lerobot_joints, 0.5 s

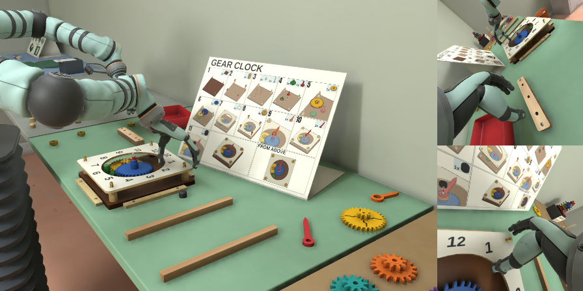R joints 67 48 -70 97 69 -101 128, 553 -189 57, -1 0 -100, 87 -49 -1, 74, tips 12 -2 104, 20 84 105, 5 86 105. L joints 65 74 -72 104 115 -47 -19, 480 216 93, 0 -1 -100, -42 91 -1, 45, tips 13 -11 105, 20 -68 105, 5 -68 105. Torso joints 264. Base. Camera 353 -1130 461, 29 89 -36, 95 -32 -2
{"right_j1.pos": 66.6, "right_j2.pos": 47.9, "right_j3.pos": -70.5, "right_j4.pos": 97.4, "right_j5.pos": 68.6, "right_j6.pos": -101.2, "right_j7.pos": 127.9, "right_grip.pos": 92, "right_thumb_x.pos": 12.1, "right_thumb_y.pos": -1.5, "right_thumb_z.pos": 104.4, "right_index_x.pos": 20.4, "right_index_y.pos": 84.4, "right_index_z.pos": 105.3, "right_middle_x.pos": 4.8, "right_middle_y.pos": 85.7, "right_middle_z.pos": 105.3, "left_j1.pos": 64.8, "left_j2.pos": 73.6, "left_j3.pos": -71.6, "left_j4.pos": 104.0, "left_j5.pos": 115.3, "left_j6.pos": -46.6, "left_j7.pos": -18.6, "left_grip.pos": 55, "left_thumb_x.pos": 12.5, "left_thumb_y.pos": -10.8, "left_thumb_z.pos": 104.6, "left_index_x.pos": 19.9, "left_index_y.pos": -67.9, "left_index_z.pos": 105.2, "left_middle_x.pos": 5.5, "left_middle_y.pos": -68.3, "left_middle_z.pos": 105.1, "t1.pos": 264.4, "forward.pos": 0.0, "left.pos": 0.0, "turn_left.pos": 0.0}

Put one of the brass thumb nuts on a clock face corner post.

{"right_j1.pos": 66.9, "right_j2.pos": 56.6, "right_j3.pos": -66.6, "right_j4.pos": 102.6, "right_j5.pos": 69.1, "right_j6.pos": -91.3, "right_j7.pos": 108.8, "right_grip.pos": 100, "right_thumb_x.pos": 12.7, "right_thumb_y.pos": -7.7, "right_thumb_z.pos": 103.8, "right_index_x.pos": 20.2, "right_index_y.pos": 85.9, "right_index_z.pos": 105.4, "right_middle_x.pos": 5.3, "right_middle_y.pos": 87.7, "right_middle_z.pos": 105.4, "left_j1.pos": 55.8, "left_j2.pos": 73.1, "left_j3.pos": -67.1, "left_j4.pos": 86.7, "left_j5.pos": 132.4, "left_j6.pos": -52.6, "left_j7.pos": -46.5, "left_grip.pos": 43, "left_thumb_x.pos": 12.7, "left_thumb_y.pos": -18.7, "left_thumb_z.pos": 104.6, "left_index_x.pos": 19.9, "left_index_y.pos": -62.5, "left_index_z.pos": 105.3, "left_middle_x.pos": 5.4, "left_middle_y.pos": -63.8, "left_middle_z.pos": 105.1, "t1.pos": 263.0, "forward.pos": 0.0, "left.pos": 0.0, "turn_left.pos": 0.0}
